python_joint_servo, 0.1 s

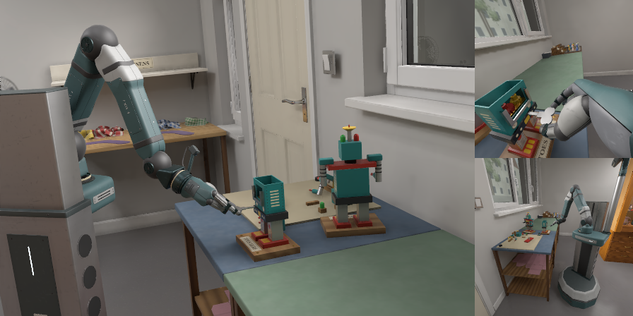R joints 101 26 135 -42 65, -2 -530 123, 43 -66 -61, -84 -54 -1, 23, tips 15 20 124, 15 72 125, 6 45 63. Torso joints 555. Base. Camera -1261 -999 557, 92 33 -22, 32 -95 -8
arm.servo_j([1.756, 0.462, 2.363, -0.732, 1.142])
arm.gripper.move(0.023)
arm.move_thumb(0.015, 0.020, 0.124)
arm.move_index(0.015, 0.072, 0.125)
arm.move_middle(0.006, 0.045, 0.063)
torso.move(0.555)
base.move(0.000, 0.000, 0.000)

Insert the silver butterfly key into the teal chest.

arm.servo_j([1.751, 0.474, 2.356, -0.741, 1.155])
arm.gripper.move(0.008)
arm.move_thumb(0.016, 0.031, 0.122)
arm.move_index(0.017, 0.060, 0.123)
